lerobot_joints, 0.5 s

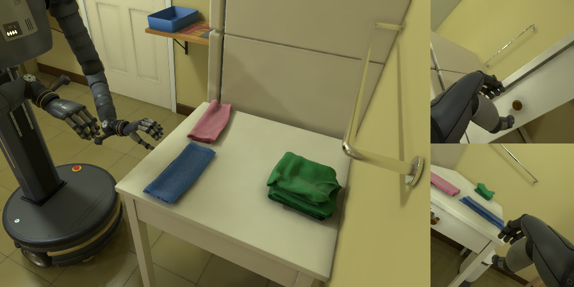R joints 47 45 -93 135 -22 -94 94, 448 -132 877, 50 -3 -86, 86 -7 50, 35, tips 14 22 124, 21 72 126, 4 72 125, -13 72 122, -27 74 109. L joints 6 12 -49 73 -115 -51 132, 544 55 743, 90 -8 -42, -42 3 -91, 51, tips 15 -14 124, 21 -80 125, 4 -80 125, -12 -81 122, -28 -82 109. Torso joints 685. Base. Camera 1050 -684 1422, -27 74 -61, 93 36 4
{"right_j1.pos": 47.0, "right_j2.pos": 44.8, "right_j3.pos": -92.6, "right_j4.pos": 134.7, "right_j5.pos": -21.7, "right_j6.pos": -94.3, "right_j7.pos": 93.6, "right_grip.pos": 36, "right_thumb_x.pos": 14.4, "right_thumb_y.pos": 21.9, "right_thumb_z.pos": 124.4, "right_index_x.pos": 21.0, "right_index_y.pos": 71.8, "right_index_z.pos": 125.6, "right_middle_x.pos": 4.1, "right_middle_y.pos": 71.7, "right_middle_z.pos": 125.4, "right_ring_x.pos": -12.5, "right_ring_y.pos": 72.3, "right_ring_z.pos": 121.5, "right_little_x.pos": -27.0, "right_little_y.pos": 73.8, "right_little_z.pos": 109.5, "left_j1.pos": 6.3, "left_j2.pos": 11.9, "left_j3.pos": -48.7, "left_j4.pos": 72.6, "left_j5.pos": -114.6, "left_j6.pos": -50.7, "left_j7.pos": 131.7, "left_grip.pos": 53, "left_thumb_x.pos": 14.9, "left_thumb_y.pos": -13.8, "left_thumb_z.pos": 123.8, "left_index_x.pos": 21.2, "left_index_y.pos": -80.0, "left_index_z.pos": 125.2, "left_middle_x.pos": 4.4, "left_middle_y.pos": -79.8, "left_middle_z.pos": 125.3, "left_ring_x.pos": -12.3, "left_ring_y.pos": -80.6, "left_ring_z.pos": 121.9, "left_little_x.pos": -27.9, "left_little_y.pos": -82.2, "left_little_z.pos": 109.5, "t1.pos": 684.6, "forward.pos": 0.0, "left.pos": 0.0, "turn_left.pos": 0.0}

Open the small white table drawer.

{"right_j1.pos": 47.0, "right_j2.pos": 44.8, "right_j3.pos": -92.6, "right_j4.pos": 134.7, "right_j5.pos": -21.7, "right_j6.pos": -94.3, "right_j7.pos": 93.6, "right_grip.pos": 36, "right_thumb_x.pos": 14.7, "right_thumb_y.pos": 22.3, "right_thumb_z.pos": 124.5, "right_index_x.pos": 20.9, "right_index_y.pos": 71.1, "right_index_z.pos": 125.6, "right_middle_x.pos": 4.1, "right_middle_y.pos": 71.8, "right_middle_z.pos": 125.4, "right_ring_x.pos": -12.5, "right_ring_y.pos": 71.9, "right_ring_z.pos": 121.5, "right_little_x.pos": -27.1, "right_little_y.pos": 73.2, "right_little_z.pos": 109.5, "left_j1.pos": 12.0, "left_j2.pos": 8.0, "left_j3.pos": -52.4, "left_j4.pos": 58.1, "left_j5.pos": -120.5, "left_j6.pos": -60.5, "left_j7.pos": 141.6, "left_grip.pos": 45, "left_thumb_x.pos": 15.0, "left_thumb_y.pos": -17.2, "left_thumb_z.pos": 124.9, "left_index_x.pos": 21.2, "left_index_y.pos": -76.6, "left_index_z.pos": 125.2, "left_middle_x.pos": 4.3, "left_middle_y.pos": -77.7, "left_middle_z.pos": 125.2, "left_ring_x.pos": -12.7, "left_ring_y.pos": -77.2, "left_ring_z.pos": 121.9, "left_little_x.pos": -27.9, "left_little_y.pos": -80.0, "left_little_z.pos": 109.5, "t1.pos": 684.6, "forward.pos": 0.1, "left.pos": 0.0, "turn_left.pos": 0.0}
